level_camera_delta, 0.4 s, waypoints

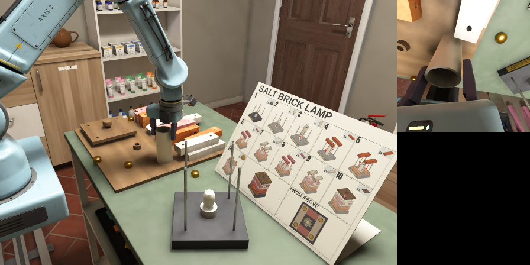R -73 436 820, 0 100 0, 90 0 -44, 59. Base. Camera 544, 1 46 89, 100 -2 0

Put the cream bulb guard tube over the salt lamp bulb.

R496500502500500500484 B500499500
